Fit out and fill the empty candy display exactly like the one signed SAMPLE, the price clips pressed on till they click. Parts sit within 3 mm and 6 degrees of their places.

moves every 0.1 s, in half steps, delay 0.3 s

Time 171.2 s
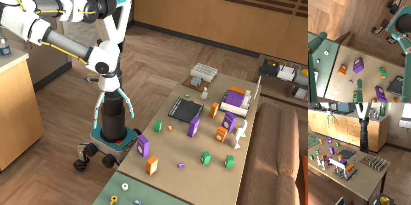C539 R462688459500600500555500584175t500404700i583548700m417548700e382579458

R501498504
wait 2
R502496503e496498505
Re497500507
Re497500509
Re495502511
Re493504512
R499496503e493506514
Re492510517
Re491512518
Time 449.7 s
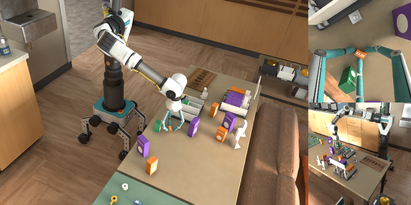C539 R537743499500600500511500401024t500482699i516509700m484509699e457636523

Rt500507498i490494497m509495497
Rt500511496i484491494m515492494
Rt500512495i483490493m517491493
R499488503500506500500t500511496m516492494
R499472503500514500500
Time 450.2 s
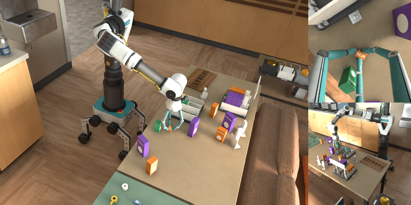C539 R537744499500600500511500401015t500487699i512507699m487507699e457636523

R499442503500536500500t500509497
R499406503500566500500
R499380503500594500500
R500364504500614500500
R498362505500626500500e491442524
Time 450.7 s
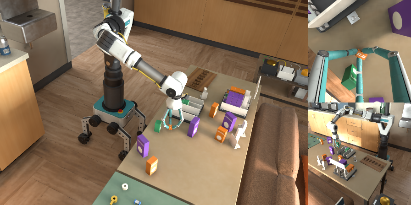C539 R537737499500600500496500400014t500488698i512507699m487506699e456633524

R498364505500630500500
R496370506500632500500
R498372510500632500500
R498412514500634500500
R496476520500634500500
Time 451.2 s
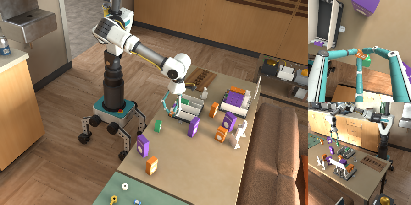C539 R537712499500600500426500433014t500488698i512507699m487506699e453620529

R495544518501634502500e508508498
R497590512501634502500e514528487
R497614508500634500500
R498624505500634500500e527540483
R498630505500630500500e528548480
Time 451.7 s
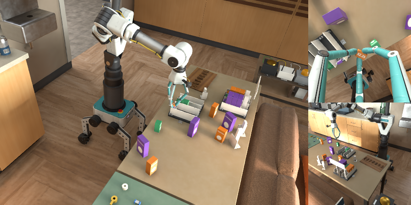C539 R537708501500600500401500515014t500488698i512507699m487506699e454615533

R498636505500626500500i483492493m517493494e535552481
R499624503500610500500
R497600504500584500500
R497568504499554498500
R497542504
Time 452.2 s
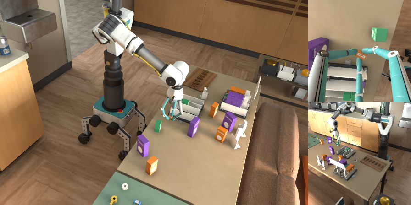C539 R537731502499600500440499580014t500488698i512507699m487507699e458621530

R499522503499512498500t500504499i491495497m509496497
Rt500499500i500500501m500500501
Ri501501500m499500500
Rt500499500i501501500m499501500
Rt500498500i501501499m499501499
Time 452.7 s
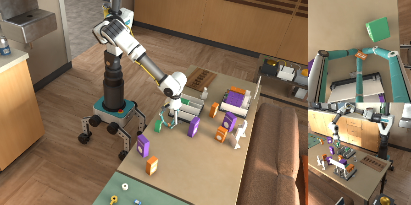C539 R536743502500600500468500595016t500487698i513507700m487507699e462625529

Rt500497500i502501500m498501500
Rt500494501i506504500m495504500
Rt500494501
Rt500495501i505503500
Ri502501500
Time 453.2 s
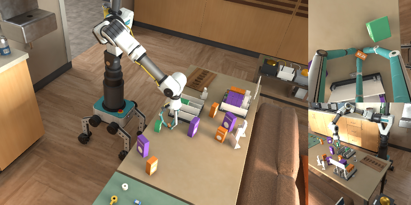C539 R537744502500600500468500595024t500482698i516509699m483509699e463626529

hold
Rt500499500
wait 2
R499480503
R496458502t500498500i502501500m498501500
R491420500498494496500
R478386495498484492500
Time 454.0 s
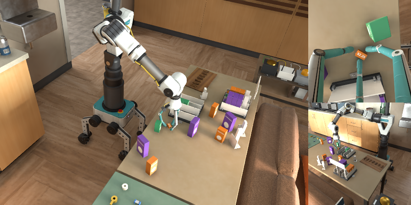C539 R537743502500600500468500595034t500477699i520512699m480512699e462625529

R451366481497460479500
R423366468494438468500
R399386455490424460500
R387410449485420459500
R402436458486434465500
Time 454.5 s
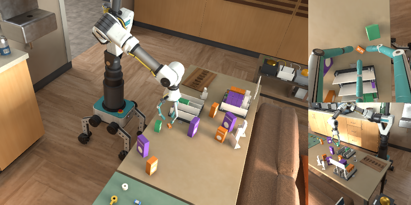C539 R533726500506600499457503590038t500475699i522513699m478513699e453619530

R426456469488450475500e365594486
R457472483491470486500
hold
hold
hold
